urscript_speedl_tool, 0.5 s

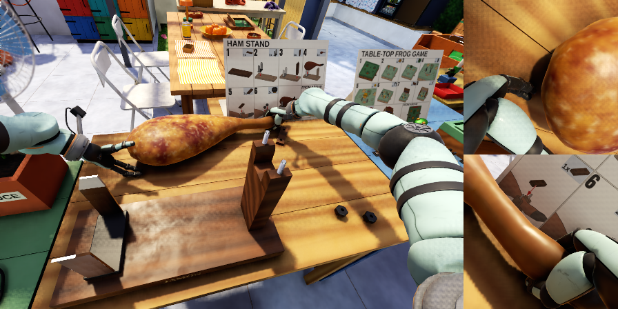R 182 466 596, -21 98 -6, -45 -5 89, 3, tips 14 31 101, 18 51 102, 4 42 101. L -223 410 354, 99 10 14, 10 -99 -4, 81, tips 13 19 99, 17 -97 100, 3 -98 101. Base. Head -21 34. Camera 478, 6 72 69, 100 -8 0

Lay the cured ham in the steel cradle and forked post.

speedl(in_tool([0.000, 0.000, 0.000, 0.00, 0.00, 0.00]), a=5) # right
rq_move(255) # right
set_thumb([-0.002, 0.000, 0.000]) # right
set_index([0.000, 0.000, 0.000]) # right
set_middle([0.000, 0.000, 0.000]) # right
speedl(in_tool([0.072, -0.008, 0.024, -0.02, -0.01, 0.03]), a=5) # left
rq_move(0) # left
set_thumb([0.000, 0.000, 0.000]) # left
set_index([0.000, 0.000, 0.000]) # left
set_middle([0.000, 0.000, 0.000]) # left
set_base([0.000, 0.000, 0.000])
set_head([0.00, 0.00])
